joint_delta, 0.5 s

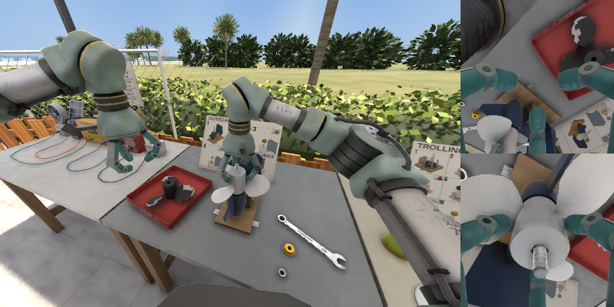R joints 101 6 -77 78 -132 135 131, 504 26 222, 0 0 -100, 29 96 0, 61, tips 0 -38 145, 33 20 145, -33 20 145. L joints 124 52 -95 102 -116 137 65, 428 296 296, 0 0 -100, 45 89 0, 42, tips 0 30 133, 25 -14 132, -25 -14 133. Torso joints 257. Base. Camera 116 11 535, 85 8 -52, 10 -100 0

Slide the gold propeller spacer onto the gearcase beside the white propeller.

R535496497476516517476506t500498496i503500497m498500496 L499498502500501500503499t500500500i500500500m499500500 B500500500
